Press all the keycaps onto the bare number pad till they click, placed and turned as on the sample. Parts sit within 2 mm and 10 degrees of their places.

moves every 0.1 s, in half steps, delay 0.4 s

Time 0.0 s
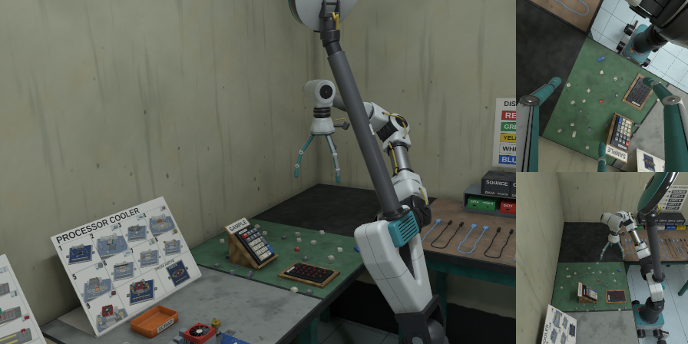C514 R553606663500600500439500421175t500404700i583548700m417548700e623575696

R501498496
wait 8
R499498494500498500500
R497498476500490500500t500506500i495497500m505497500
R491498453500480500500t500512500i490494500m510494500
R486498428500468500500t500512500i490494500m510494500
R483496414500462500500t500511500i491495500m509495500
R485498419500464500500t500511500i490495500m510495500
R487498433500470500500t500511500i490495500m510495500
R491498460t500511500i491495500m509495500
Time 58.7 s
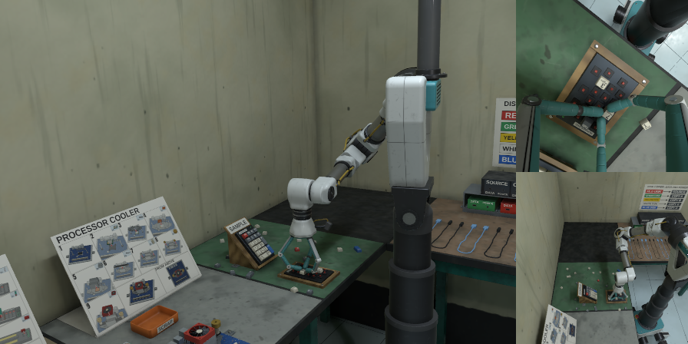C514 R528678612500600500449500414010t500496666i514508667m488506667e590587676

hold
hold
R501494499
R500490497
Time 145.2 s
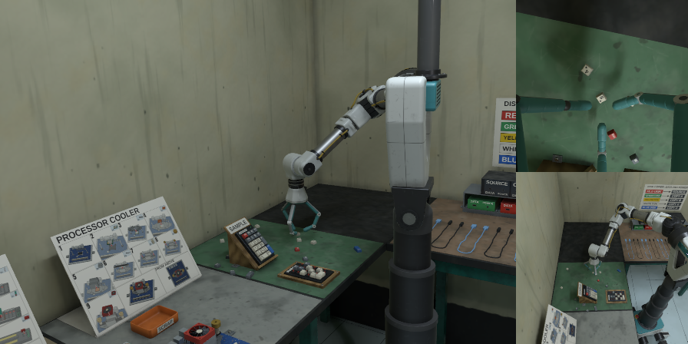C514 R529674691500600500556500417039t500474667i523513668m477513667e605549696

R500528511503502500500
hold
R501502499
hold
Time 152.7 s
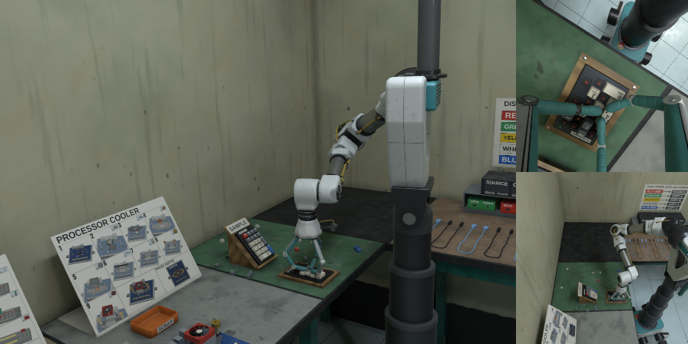C514 R533678609501600500442500418013t500491667i513507668m486507667e581577680

R500498497t500502500
R500496497
R499492496
R497490494
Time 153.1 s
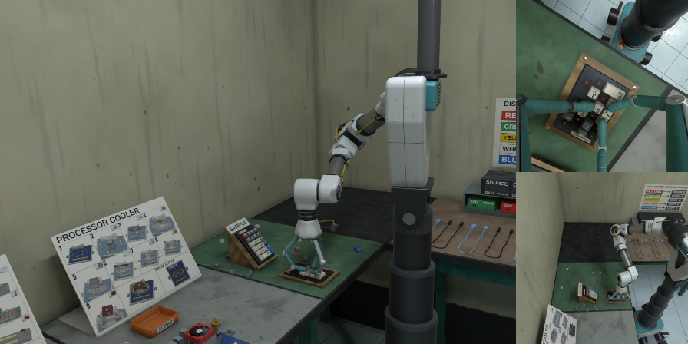C514 R533678609501600500442501418024t500479668i515509667m485509667e581577680

R496490490
hold
hold
R500498497
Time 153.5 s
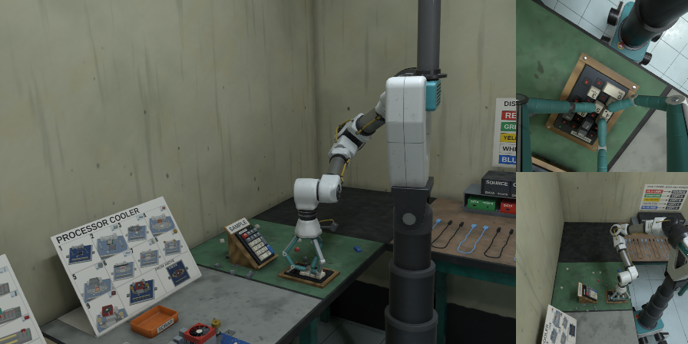C514 R532677609501600500442500419023t500482668i515509667m485509667e581577680

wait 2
R497498494t500505500i496497500m504497500
R496498490
Rt500505500i496497500m504497500
Rt500505500i496498500m504498500
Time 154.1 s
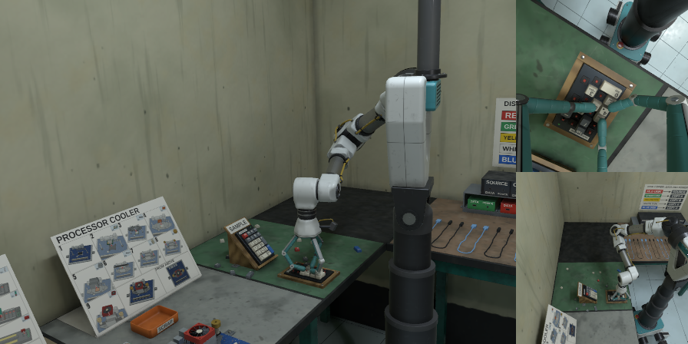C514 R532676608501600500442500418023t500482668i515509667m485509667e580577679

R500502497t500505500i496498500m504498500
R500504497t500505500i496498500m504498500
R500506497t500505500i496498500m504498500
R500510497t500505500i496498500m504498500
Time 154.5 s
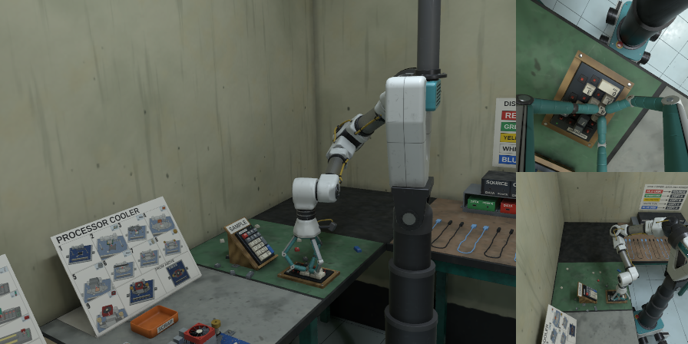C514 R531676607501600500442500418012t500487668i511506667m489506667e579577679

R501512499t500504500i496498500m504498500
R501516499t500501500i499499499m501499499
R500516497t500503498i496497497m504497497
Rt500505497i493495495m507496495
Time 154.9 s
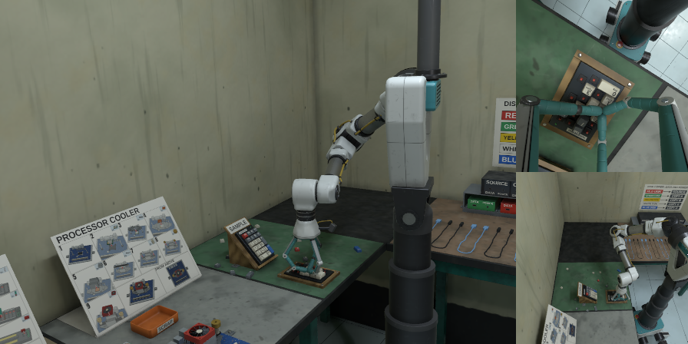C514 R531677607501600500442501418001t500494667i506504668m494504667e579577679

R500506497t500506498i492495496m508495496
R501498499
R503492497
R503488497
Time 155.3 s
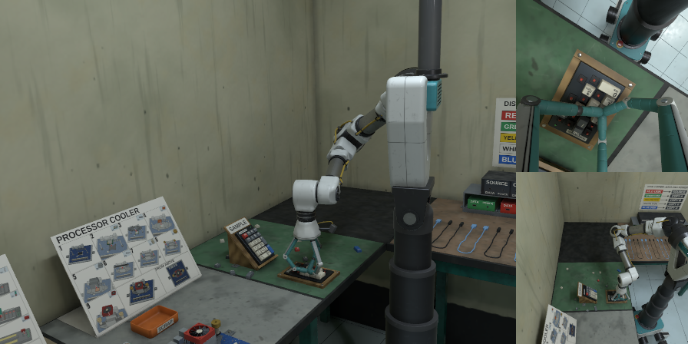C514 R531678607500600500442500418000t500495665i506503666m495503666e579578678

R502488496
hold
hold
hold
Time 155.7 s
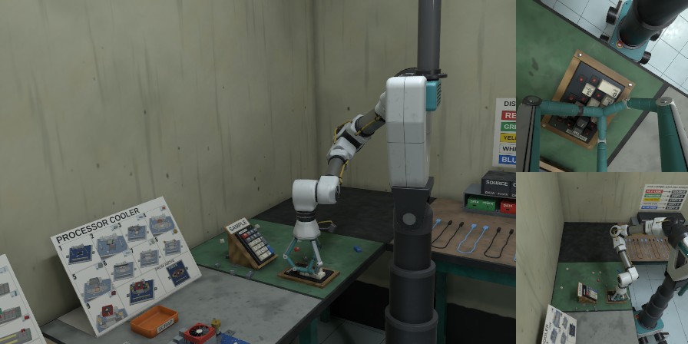C514 R531678607501600500442500418000t500496666i505503667m495503667e579578678

hold
R505490514500502500500t500504497i493496496m507497496
R509482536t500496499i500500498m500501498
R514482568500506500500t500485501i511506500m489507500
R518488593500506500500t500481502i517510501m483510501
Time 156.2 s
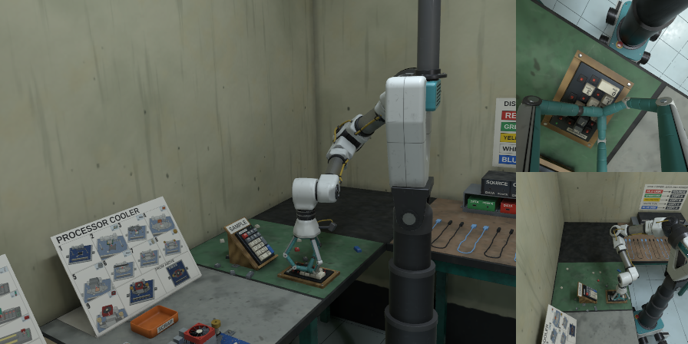C514 R531676607501600500442500418000t500496666i505503667m495503667e579577679

R523496613500508500500t500483502
R524498620501508501500
R527498623501510501500e586446540
R525498621500510500500
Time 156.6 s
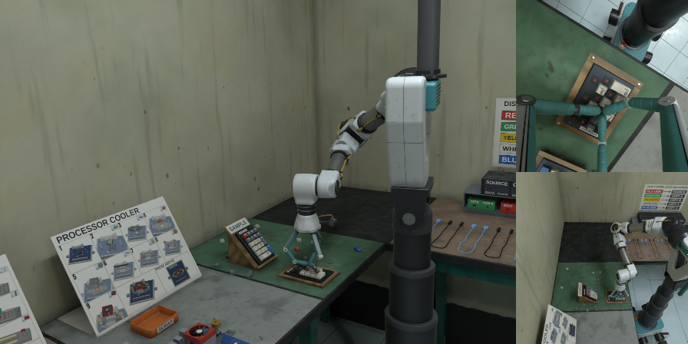C514 R533674615501600500440500420013t500486667i511506666m489506666e583574682

R524498623500510500500
R522498624500510500500
R525496624501510501500
R527496623500510500500
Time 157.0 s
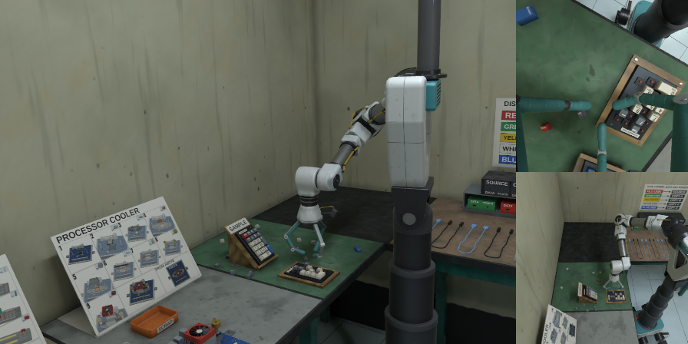C514 R537674636500600500436500423039t500474668i522513668m478513668e598566690

R524498620500508500500
R523500615500508500500
R520510601503508500500e528478504
R515520581
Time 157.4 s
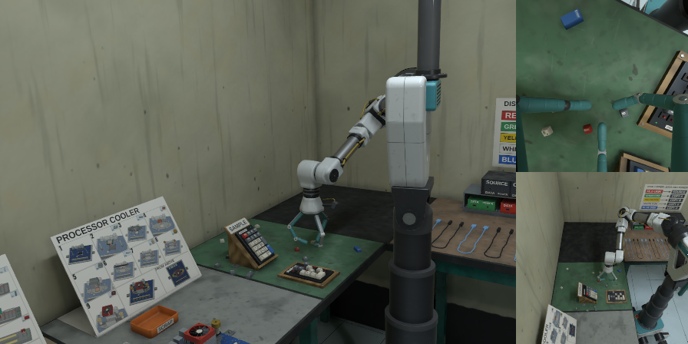C514 R541674659500600500432500427039t500474668i522513668m478513668e611558694

R511530550501504501500
R505534523
R503524506
hold
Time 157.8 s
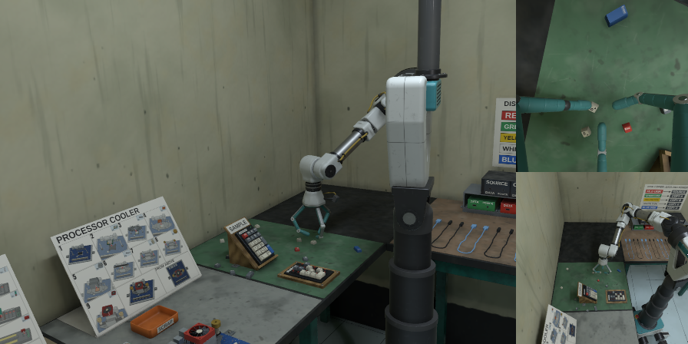C514 R545675679500600500428500431039t500474668i522513668m478513668e620553695

hold
hold
R500502497501498499500t500503500i497498500m503499500
R500508497501496499500t500506500i495497500m505497500
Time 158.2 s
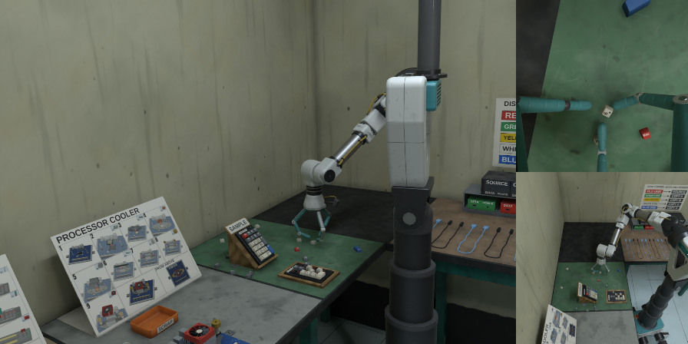C514 R546681684500600500427499431039t500474668i522513668m478513668e619553695

R500510497
Rt500506500i495497500m504497500
R500502497t500506500i495497500m504497500
Rt500506500m504498500
Rt500506500i495497500m505498500
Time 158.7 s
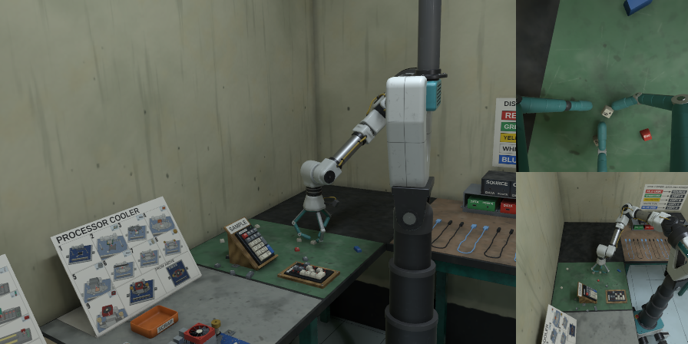C514 R546682684500600500428500431033t500477668i520512668m480512668e619554695

Rt500506500i496497500m505498500
Rt500505500i499500500m501500500
Rt500505499m500501499
Rt500505500m500501499
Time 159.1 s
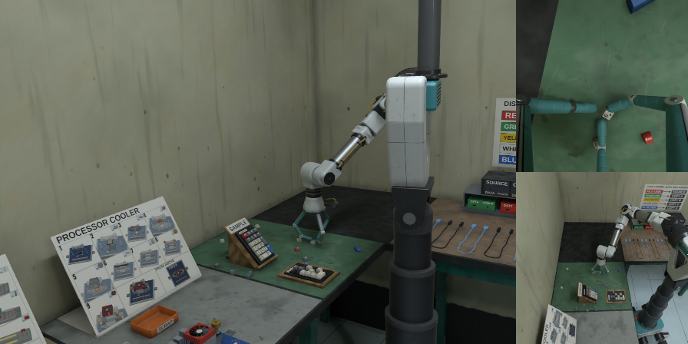C514 R546683684500600500428500430019t500485668i514508668m485508668e618555695

Rt500505500
Rt500500499i499499500
Rt500499499i497499499m503499499
Rt500499499
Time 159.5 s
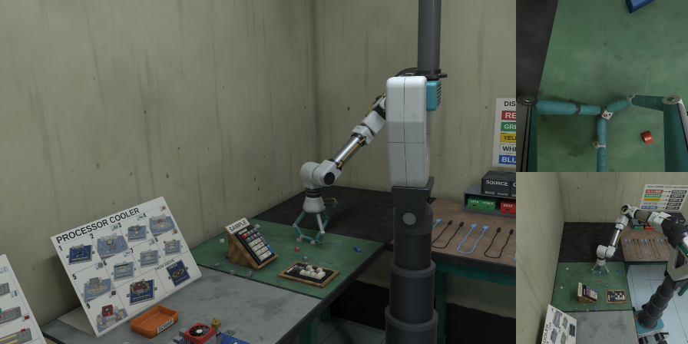C514 R546683684500600500428500430013t500491668i513507668m486507668e618555695

Rt500501500i497498499m504498499
R503496497
R503484497t500501500
R502472496
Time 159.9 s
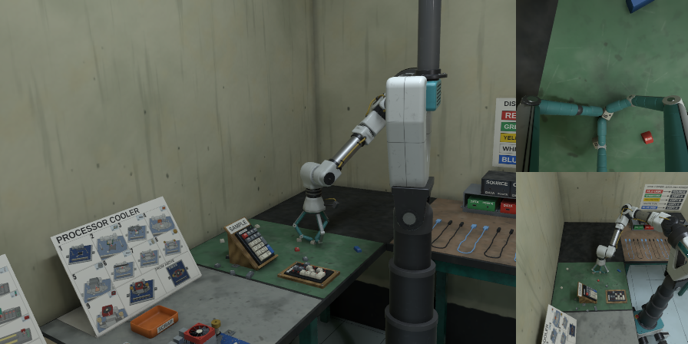C514 R546683684500600500428500430012t500494667i513507668m486508668e618555695

R499454490500494500500
R496446481500488500500i496500498
R494450462500474500500
R492466445500460500500
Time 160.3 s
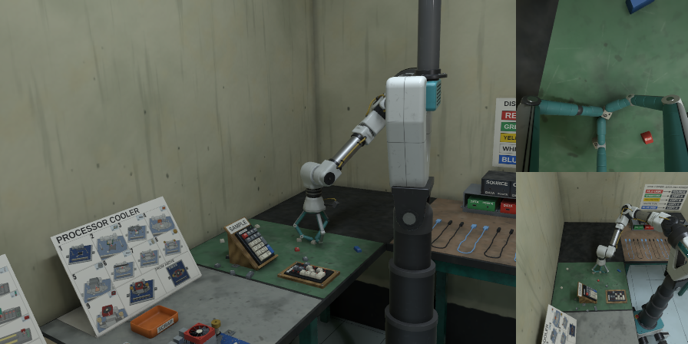C514 R546682684500600500428500430010t500495667i513505668m486507668e618554695

R491480432500452500500
R490490427500448500500
R490494427500448500500e473504500
R490498427500448500500
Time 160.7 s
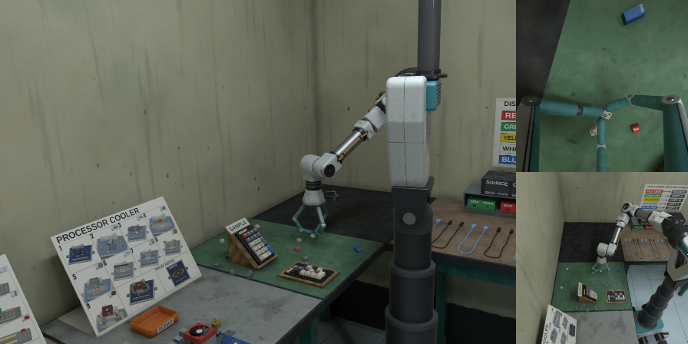C514 R545674681500600500433500425010t500495667i513505668m486507668e621551695

R488498429500450500500
R488498429500450500500
R490496430500452500500
R491498432500452500500
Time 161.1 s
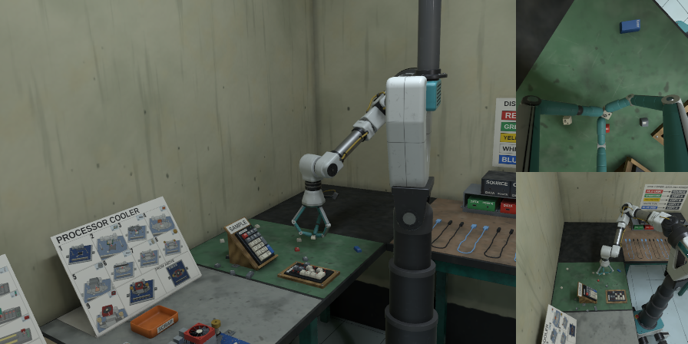C514 R543672669500600500459500409010t500495667i513505668m486507668e618553695

R491498432500452500500
R490498433500452500500
R490498433500452500500
R490498433500454500500
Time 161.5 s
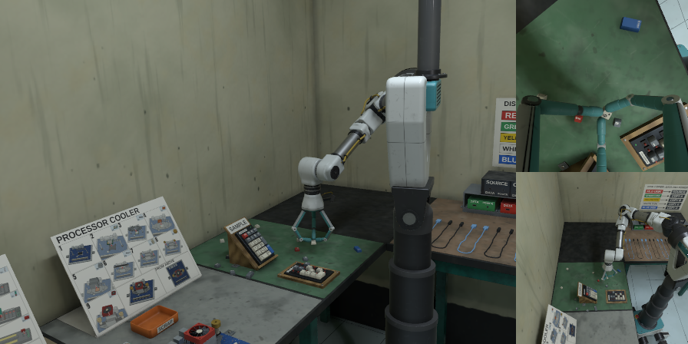C514 R541672657500600500489500401010t500495667i513505668m486507668e611555695

R491498435500454500500
R491498435500454500500
R491498435500454500500e455506490
R491498435500454500500
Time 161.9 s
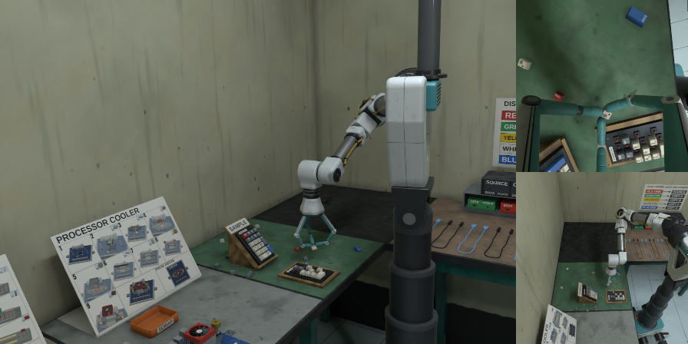C514 R539672645500600500519500402010t500495667i513505668m486507668e604558694

R491498437500454500500
R491498437500456500500
R491500437500456500500
R491504437500456500500
